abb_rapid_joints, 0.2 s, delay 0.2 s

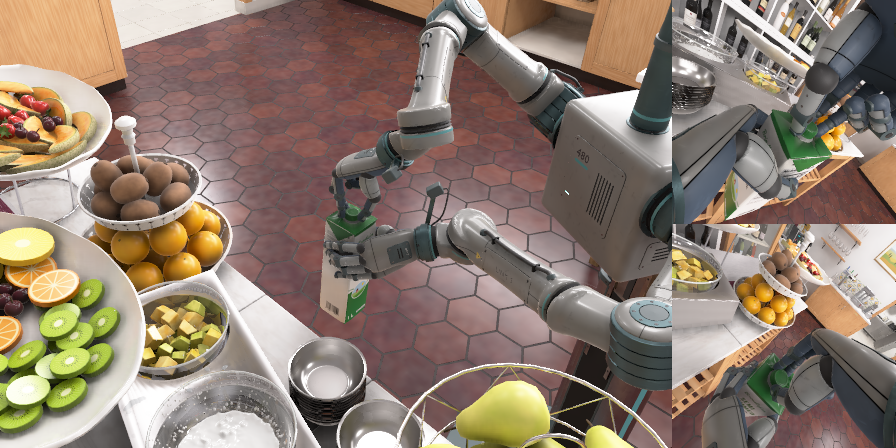R joints 133 21 64 95 55 112 -105, 557 -70 194, 4 0 -100, 68 -73 3, 19, tips 14 29 122, 25 62 123, 6 63 122, -8 29 71, -16 31 61. L joints 95 38 76 121 -8 66 -25, 564 -77 131, 42 -84 -34, -89 -46 4, 60, tips 6 -11 122, 21 -86 123, 4 -87 123, -13 -88 120, -28 -100 99. Torso joints 790. Camera 824 726 833, -22 -75 -62, -96 29 0
T_ROB_R: MoveAbsJ [132.5,21.0,63.6,95.2,55.1,112.4,-105.4], vmax, fine, tool0;
T_ROB_R: g_MoveTo 18.6;
T_ROB_R: Set_thumb [13.8,29.0,121.8];
T_ROB_R: Set_index [24.7,61.6,122.7];
T_ROB_R: Set_middle [6.4,63.4,122.5];
T_ROB_R: Set_ring [-8.2,29.2,70.6];
T_ROB_R: Set_little [-16.4,30.6,61.0];
T_ROB_L: MoveAbsJ [94.8,38.4,75.6,120.9,-7.9,65.6,-25.3], vmax, fine, tool0;
T_ROB_L: g_MoveTo 60.0;
T_ROB_L: Set_thumb [5.8,-11.3,121.6];
T_ROB_L: Set_index [21.1,-86.1,123.0];
T_ROB_L: Set_middle [4.0,-86.7,123.4];
T_ROB_L: Set_ring [-12.8,-88.2,119.6];
T_ROB_L: Set_little [-28.4,-99.8,99.2];
Set_torso [790.2];

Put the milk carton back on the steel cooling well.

T_ROB_R: MoveAbsJ [132.6,13.4,60.4,85.9,57.6,123.7,-97.8], vmax, fine, tool0;
T_ROB_R: g_MoveTo 4.0;
T_ROB_R: Set_thumb [18.9,46.8,115.4];
T_ROB_R: Set_index [22.6,52.7,120.2];
T_ROB_R: Set_middle [5.8,55.9,119.4];
T_ROB_R: Set_ring [-8.1,28.6,64.2];
T_ROB_R: Set_little [-16.6,31.2,57.3];
T_ROB_L: MoveAbsJ [95.0,38.4,75.6,121.2,-7.8,65.9,-25.4], vmax, fine, tool0;
T_ROB_L: g_MoveTo 44.9;
T_ROB_L: Set_thumb [15.6,-49.2,111.5];
T_ROB_L: Set_index [20.4,-72.5,123.3];
T_ROB_L: Set_middle [3.8,-73.1,121.4];
T_ROB_L: Set_ring [-12.9,-86.2,119.7];
